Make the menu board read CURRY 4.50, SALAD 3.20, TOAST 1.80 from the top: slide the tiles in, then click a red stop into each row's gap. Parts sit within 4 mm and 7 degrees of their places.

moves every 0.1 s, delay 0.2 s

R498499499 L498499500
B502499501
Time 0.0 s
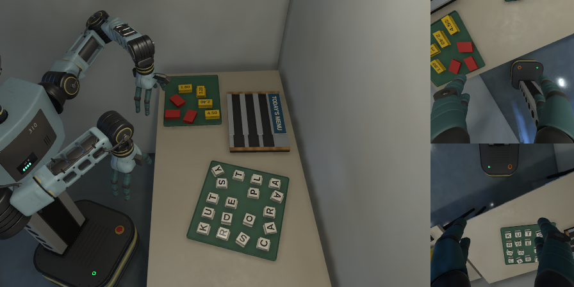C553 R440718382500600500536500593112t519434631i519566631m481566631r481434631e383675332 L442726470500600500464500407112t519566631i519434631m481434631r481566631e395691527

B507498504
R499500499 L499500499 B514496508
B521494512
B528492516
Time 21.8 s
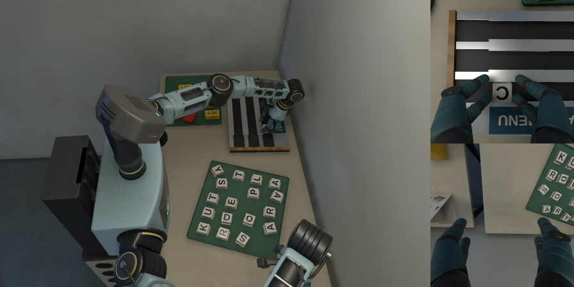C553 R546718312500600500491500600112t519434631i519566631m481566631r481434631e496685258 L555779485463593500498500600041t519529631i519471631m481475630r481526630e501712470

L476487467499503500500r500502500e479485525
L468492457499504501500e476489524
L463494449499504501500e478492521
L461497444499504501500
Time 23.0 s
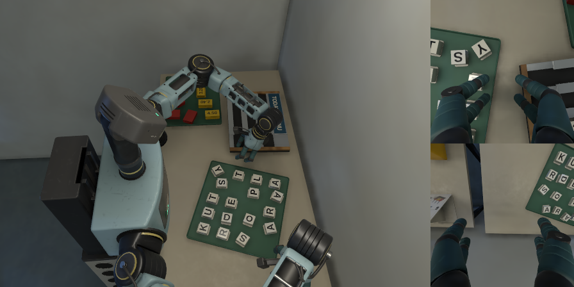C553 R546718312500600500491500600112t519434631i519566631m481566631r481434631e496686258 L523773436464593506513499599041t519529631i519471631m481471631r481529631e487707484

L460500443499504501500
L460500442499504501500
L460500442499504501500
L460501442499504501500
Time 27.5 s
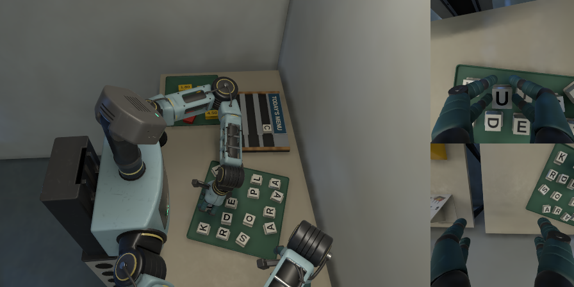C553 R546718311500600500491500600112t519434631i519566631m481566631r481434631e496685258 L494775392463593502506500600017t519518629i519485628m481476631r481524631e504711466

L531495540500455500500
L532498542500455500500
L533499542500456500500
L533500541500456500500
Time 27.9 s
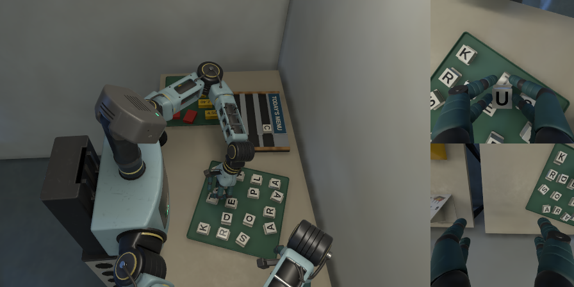C553 R546718312500600500491500600112t519434631i519566631m481566631r481434631e496685258 L504773404466593483455500589017t519518629i519485628m481476631r481524631e490709482

L533500541501456500500
L532500541501455500500
L533500541501455500500
L532500541501455500500
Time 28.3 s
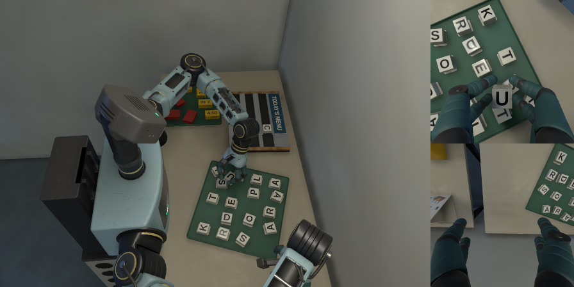C553 R546718312500600500491500600112t519434631i519566631m481566631r481434631e496685258 L516773418479592468416500555017t519518629i519485628m481476631r481524631e475709491

L532500541501456500500
L532499541500456499500
L532499540500456499500
L533499540500455499500
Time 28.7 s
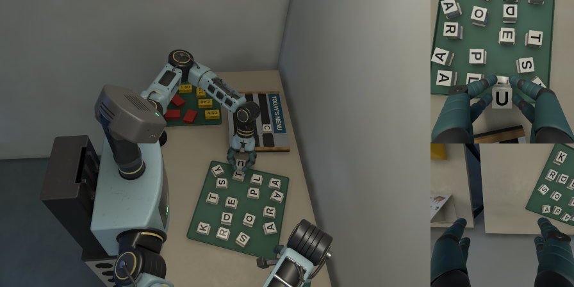C553 R546718312500600500491500600112t519434631i519566631m481566631r481434631e496685258 L528773432497593462400499505017t519518629i519485628m481476631r481524631e466708494

L532500539501455499500
L533499539501455500500e495496502
L533499539501455500500e498497501
L533499538501455499500e502497500
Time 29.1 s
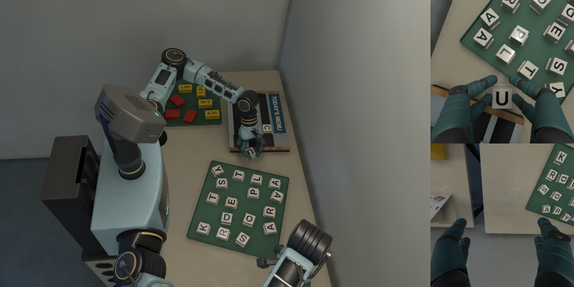C553 R546718312500600500491500600112t519434631i519566631m481566631r481434631e496685258 L539773446517593466412499453017t519518629i519485628m481476631r481524631e461708495

L532501538501455499500e506499499
L533502537501455499500
L531504535501455499500
L528507530501455499500
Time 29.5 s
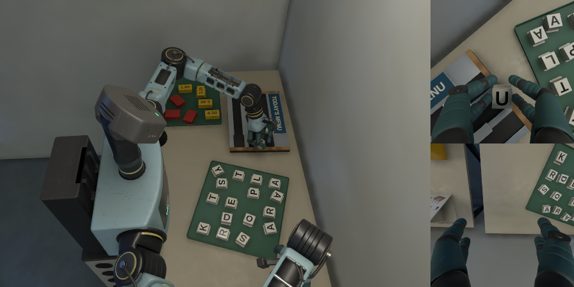C553 R546718312500600500491500600112t519434631i519566631m481566631r481434631e496686258 L552774462533593482454499411017t519518629i519485628m481476631r481524631e462707495

L522509523501460499500
L515510516501469499500
L509507510501480499500
L504504504
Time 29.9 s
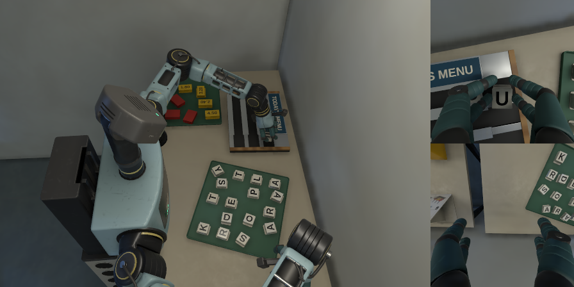C553 R546718312500600500491500600112t519434631i519566631m481566631r481434631e496686258 L560777470537593497493499400017t519518629i519485628m481476631r481524631e467708494

L501501501500496500500
hold
hold
hold
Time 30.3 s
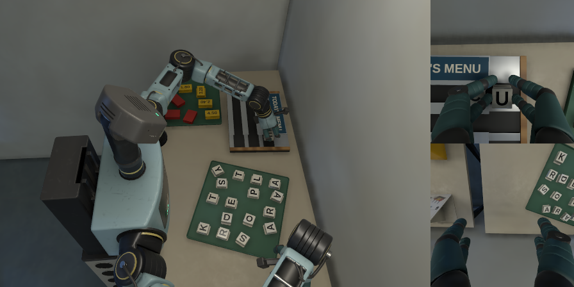C553 R546718312500600500491500600112t519434631i519566631m481566631r481434631e496686258 L561778471537593500502499400017t519518629i519485628m481476631r481524631e469708493

hold
hold
L499499498
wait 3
L499504500
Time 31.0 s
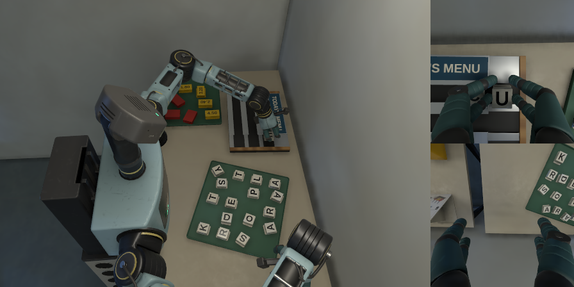C553 R546718312500600500491500600112t519434631i519566631m481566631r481434631e496686258 L561778471537593500502499400017t519518629i519485628m481476631r481524631e469708493

L499509500
L499512500
L499511499
L499509499
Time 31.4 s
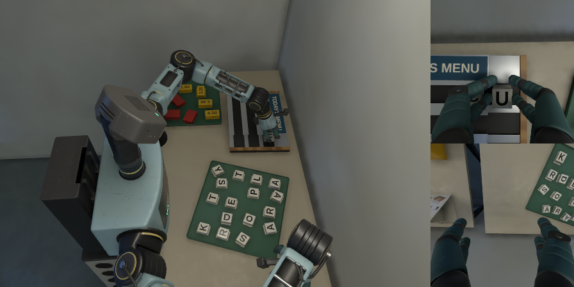C553 R546718312500600500491500600112t519434631i519566631m481566631r481434631e496686258 L561780471537593500502499400017t519518629i519485628m481476631r481524631e469709493

L498507500
L499504500
hold
hold
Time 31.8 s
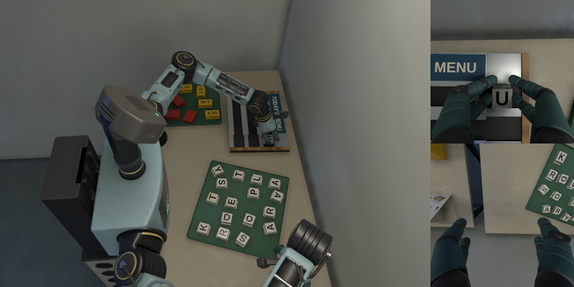C553 R546718312500600500491500600112t519434631i519566631m481566631r481434631e496686258 L561783471537593500502499400017t519518629i519485628m481476631r481524631e470710493

L499500506
L499500513
L499500525
L499500532
L499500534e495497502
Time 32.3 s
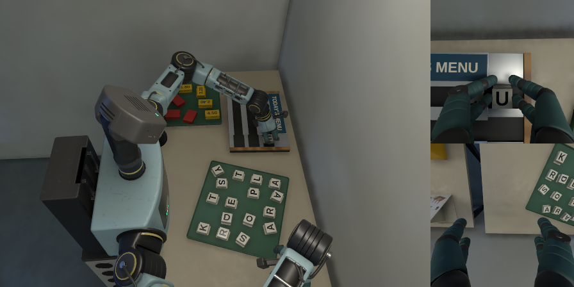C553 R546718312500600500491500600112t519434631i519566631m481566631r481434631e496686258 L561783473537593500502499400017t519518629i519485628m481476631r481524631e469710493

L499500529
L499500519
hold
hold
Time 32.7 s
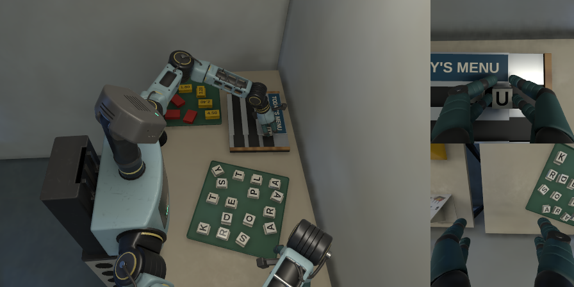C553 R546718312500600500491500600112t519434631i519566631m481566631r481434631e496685258 L561783484537593500502499400017t519518629i519485628m481476631r481524631e467709494

L499500500501500500500
hold
hold
hold
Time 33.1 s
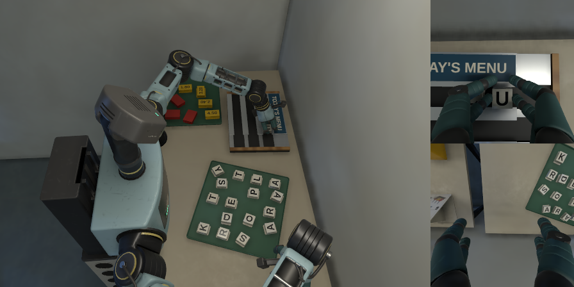C553 R546718312500600500491500600112t519434631i519566631m481566631r481434631e496685258 L561783485537593501502500400017t519518629i519485628m481476631r481524631e467709494

Lt500501500i500499500m500507498r500492498
Lt500506501i500494501m500502499r500498499
Lt500511501i500488502m500496500r500504500
Lt500511501i500487502m500494500r500506500
Lt500507501i500490502m500494501r500506501
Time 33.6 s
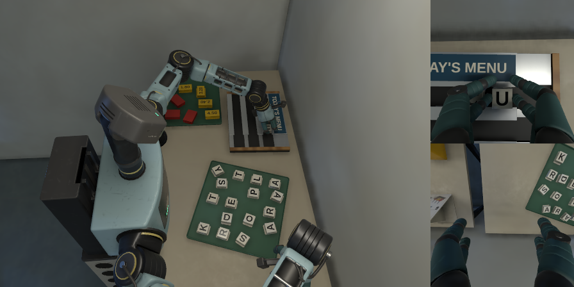C553 R546718312500600500491500600112t519434631i519566631m481566631r481434631e496685258 L560783485537593501502500400027t519523630i519480629m481475630r481525631e467709494

hold
Lr500501500
Lm500499500
L499493499
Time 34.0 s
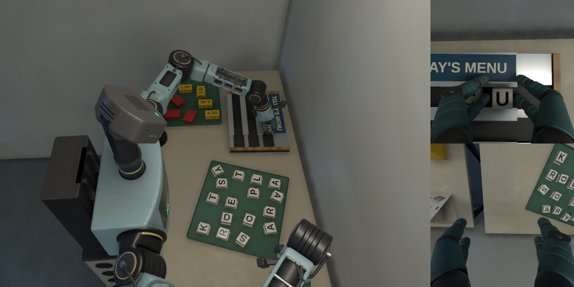C553 R546718312500600500491500600112t519434631i519566631m481566631r481434631e496685258 L560783486537593501502500400044t519530631i519471631m481470631r481530631e467709494

L499483499
L499476496
L499476490500501500500
L498481480500502500500
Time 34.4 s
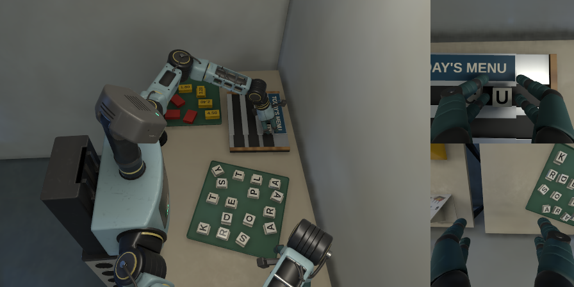C553 R546718312500600500491500600112t519434631i519566631m481566631r481434631e496685258 L560778485537593501502500400044t519530631i519470631m481470631r481530631e466708494

L497486469500503500500
L496490456500503500500
L495493446500504500500
L494496439500504500500
